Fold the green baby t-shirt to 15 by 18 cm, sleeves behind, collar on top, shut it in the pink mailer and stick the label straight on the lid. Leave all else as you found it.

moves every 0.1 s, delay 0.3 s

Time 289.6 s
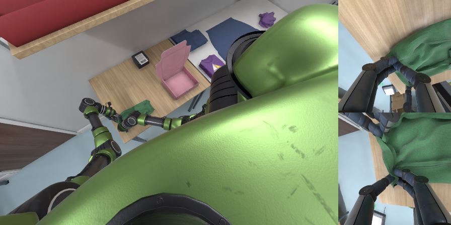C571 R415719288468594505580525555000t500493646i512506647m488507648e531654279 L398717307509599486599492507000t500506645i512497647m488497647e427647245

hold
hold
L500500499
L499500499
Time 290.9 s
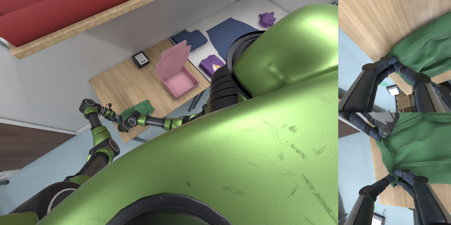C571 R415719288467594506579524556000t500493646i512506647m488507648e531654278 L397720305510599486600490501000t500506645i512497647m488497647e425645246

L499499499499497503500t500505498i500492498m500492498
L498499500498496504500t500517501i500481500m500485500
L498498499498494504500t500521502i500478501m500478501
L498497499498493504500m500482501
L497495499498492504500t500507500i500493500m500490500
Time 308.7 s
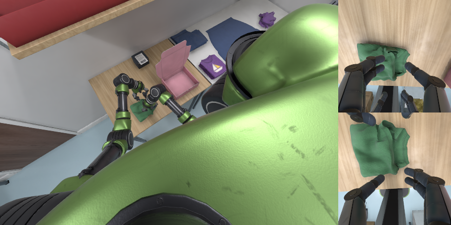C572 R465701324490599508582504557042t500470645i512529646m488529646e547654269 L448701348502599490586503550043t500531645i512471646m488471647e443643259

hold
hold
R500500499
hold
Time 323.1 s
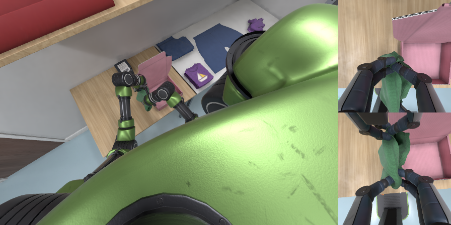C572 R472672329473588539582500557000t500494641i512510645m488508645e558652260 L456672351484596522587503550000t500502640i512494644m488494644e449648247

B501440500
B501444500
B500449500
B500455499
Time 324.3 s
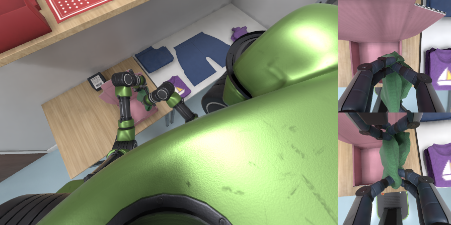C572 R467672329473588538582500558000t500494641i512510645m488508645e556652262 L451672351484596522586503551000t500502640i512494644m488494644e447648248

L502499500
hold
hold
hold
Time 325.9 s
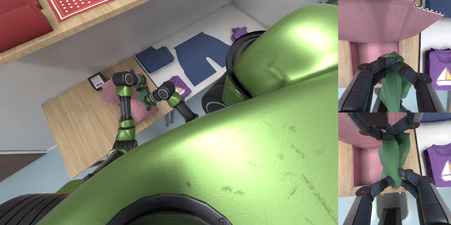C572 R469672330473588539582499558000t500494641i512510645m488508645e557651263 L453672352484596523586502551000t500502640i512494644m488494644e449648249

R517499516506499499500 L517498515506499498500
R517499516506500499500 L518499515506499498500
R518500516505500498500 L519500516505500497500
R519501517505500497500 L519501517505500497500
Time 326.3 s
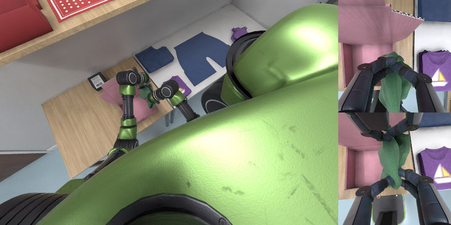C572 R473672334473586543581496558000t500494641i512510645m488508645e557651260 L457672356485595527586499551000t500502640i512494644m488494644e450648251

R519502517505500496500 L519502518504500496500
R519504517504500495500 L519504517504500495500
R516507514504500495500 L515507513504500495500
R512510510503500495500 L511509509504500495500
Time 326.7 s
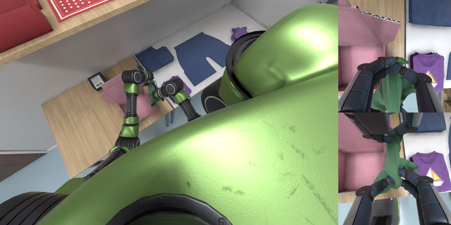C571 R480672342475583549581490558000t500494641i512510645m488508645e555651258 L465672363488594533586493551000t500502640i512494644m488495644e451647253

R507513504503500496500 L506512505503500496500
R503514501502500497500 L504514501503500497500
R501514499502500497500 L501514499502500498500
R500511499 L500511499
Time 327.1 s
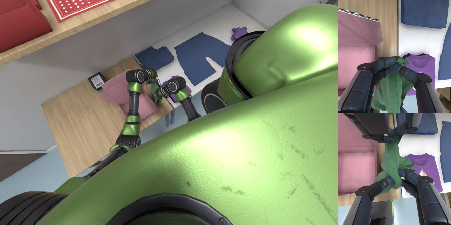C572 R485675347480583553580483558000t500494641i512510645m488508645e553651257 L470675368493593537585486551000t500502640i512494644m488495644e452646255

L500507499501500499500
R500503499
hold
hold
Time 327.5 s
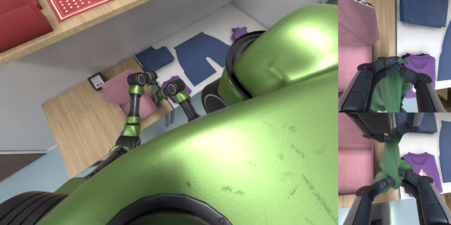C572 R486680347482582554579479557000t500494641i512510645m488508645e554651256 L471679369496592539584483551000t500502640i512494644m488495644e452646254

hold
hold
hold
hold
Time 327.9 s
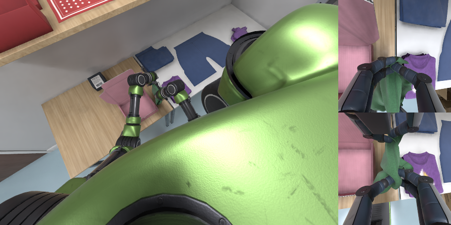C572 R486680347482582554579479557000t500494641i512510645m488508645e554651256 L471680369496592539584482551000t500502640i512494644m488495644e452647253

L501499499
hold
hold
hold
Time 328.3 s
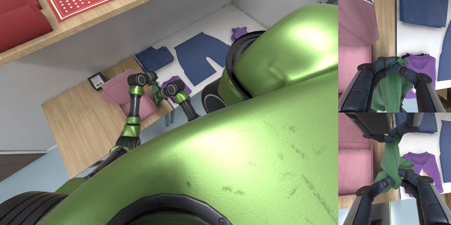C572 R486680347482582554579479557000t500494641i512510645m488508645e554651256 L471680369496592539584482551000t500502640i512494644m488495644e452647253

hold
hold
hold
R497500497 L497500497
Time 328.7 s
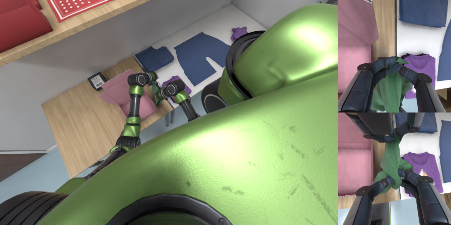C572 R486680347482582554579479557000t500494641i512510645m488508645e554651256 L471680369496592539584482551000t500502640i512494644m488495644e452647253

R494501494 L494501495
R490503491 L489503491
R486504489 L486505489
R482506486 L482507485
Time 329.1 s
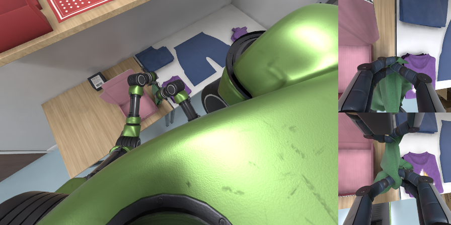C572 R486680347482582554579479557000t500494641i512510645m488508645e554651256 L470680369496592539584482551000t500502640i512494644m488495644e452647253

R479508484 L479508483
R477509482 L477508483
R476509482 L476509482
R476508482 L476508482
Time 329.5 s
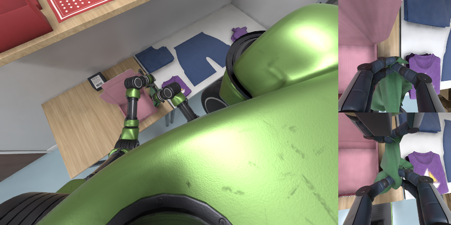C572 R480682343483582554579479557000t500494641i512510645m488508645e557650257 L465682365496592540584482550000t500502640i512494644m488495644e450648250

R476509482 L476509482
R477509482 L477510483
R478511482 L478512483
R478513483 L478513483
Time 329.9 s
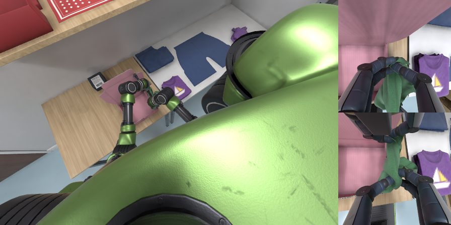C572 R473685338483582554579479557000t500494641i512510645m488508645e560651261 L458685360496592540584482550000t500502640i512494644m488495644e448650243

R479515484 L478515483
R479516484 L480516484
R481518484 L481518485
R482519485499500501500 L482519486499500501500
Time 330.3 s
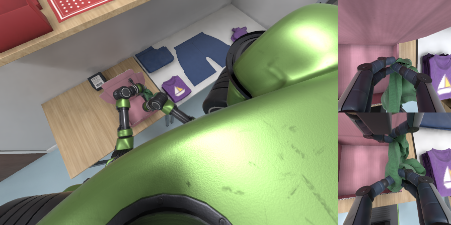C571 R464690332483582554579479557000t500494641i512510645m488508645e561651266 L449690353496592540584482550000t500502640i512494644m488495644e447652238

R483519487499500502500 L483520487498500502500
R485518489499500503500 L485519488
R488516490 L488516491499500502500
R491513492499500502500 L491512493
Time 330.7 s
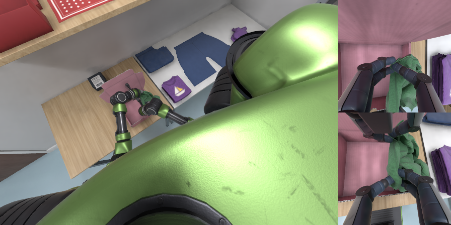C571 R458696327483582554579479557000t500494641i512510645m488508645e559652270 L443695349496592539584482550000t500502640i512494644m488495644e446653233

R494509494 L494509494
R496505496 L496506496500500501500
hold
R500500499 L500500499
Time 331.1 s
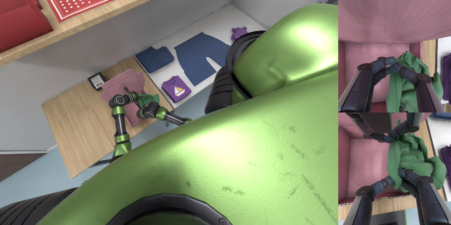C571 R453702324481582554580482557000t500494641i512510645m488508645e558652271 L438702346494592538585485551000t500502640i512494644m488495644e446653231

hold
hold
hold
hold
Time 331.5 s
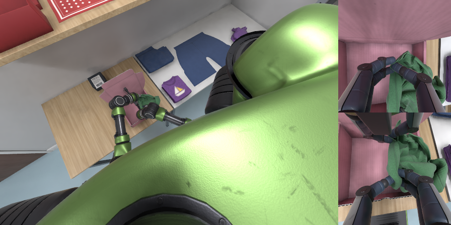C571 R452704323480582553580482557000t500494641i512510645m488508645e558653272 L437703345493592538585485551000t500502640i512494644m488495644e446653231

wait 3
R501495499 L501495499
R502490499 L502490499
R502483499499500501500 L503483499499500501500
R503477499 L503477499
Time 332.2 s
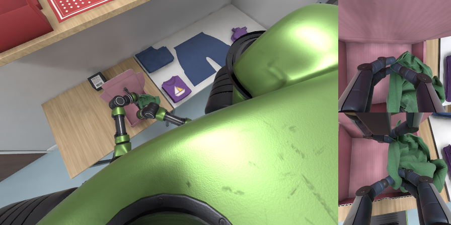C571 R452704323480582553580482557000t500494641i512510645m488508645e558653272 L437703345493592538585485551000t500502640i512494644m488495644e446653231

R504470499499500501500 L503470499499500501500
R504465498499500501500 L504465498499500501500
R503463498499500502500 L504462498499500502500
R503462498499500502500 L503461498499500503500
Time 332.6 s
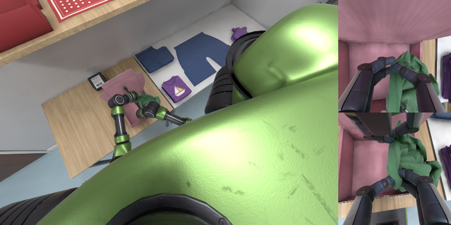C571 R453699323480583552580484557000t500494641i512510645m488508645e558652271 L438698345493593537585486551000t500502640i512494644m488495644e446653231

R502462498500500504500 L502462498499500504500
R501462497501500505500 L501462497500500505500
R500462495501499507500 L500462496501500507500
R499462493501499507500 L499462494501500507500
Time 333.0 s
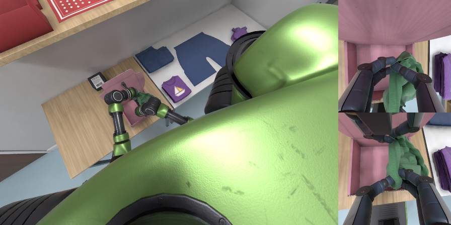C571 R454688323478583551581486558000t500494641i512510645m488508645e559652271 L439687344491593536585488551000t500502640i512494644m488495644e446653232

R498462492501500507500 L498462492501499507500
R497463491501500507500 L497463491500499507500
R496466492501500507500 L496466491500500507500
R496471492501500506500 L496471492500500506500
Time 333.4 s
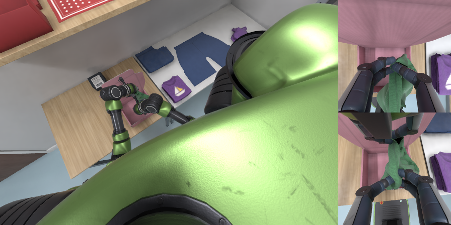C572 R454672321471581551581492558000t500494641i512510645m488508645e560652270 L439672343484592537586495551000t500502640i512494644m488495644e446653234

R496478494501500504500 L496478494501500504500i500513494
R497484495500500503500 L498484495500500503500
R499491497 L499491496500500502500
R500495498500500501500 L500495498
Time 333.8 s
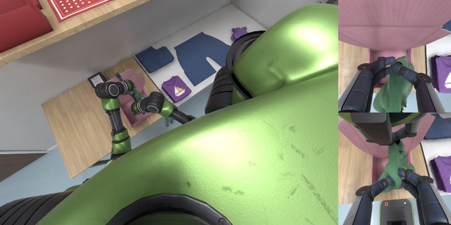C571 R452661319466578552581497558000t500494641i512510645m488508645e559652271 L437661341477590537586501551000t500502640i512494644m488494644e446652237

hold
hold
hold
hold
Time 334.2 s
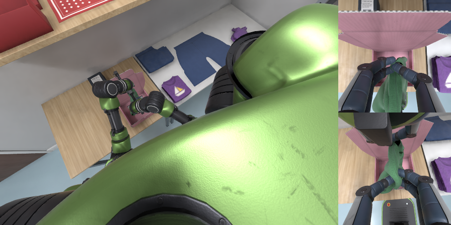C571 R451656318463577552582500558000t500494641i512510645m488508645e559652272 L436656339474589537586504551000t500502640i512494644m488495644e446652237

hold
hold
R500496498e500496500 L500495499e500496500
R500488498e500488500 L500488499e500488500
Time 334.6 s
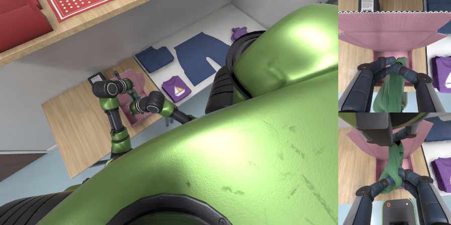C571 R451656318463577552581500558000t500494641i512510645m488508645e558652272 L436656339474589537586504551000t500502640i512494644m488495644e446652238

R500479499e500480500 L500479499e500480500
R501471499e498476500 L500472498e500475502
R501469499e497475501 L500469498e500474503
R501470499e497475501 L500470499e500474503
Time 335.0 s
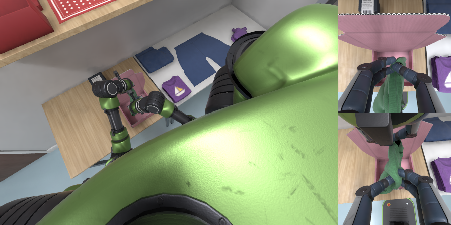C571 R451655318463577552581500558000t500494641i512510645m488508645e558652272 L436655339474589537586504551000t500502640i512494644m488495644e446651238

R500473499e499475500 L501473499e500474501
R500473499e499475500 L501473499e500474501
R500475499e500475500 L501475499e500475500
R500475499e500475500 L500475499e500475500
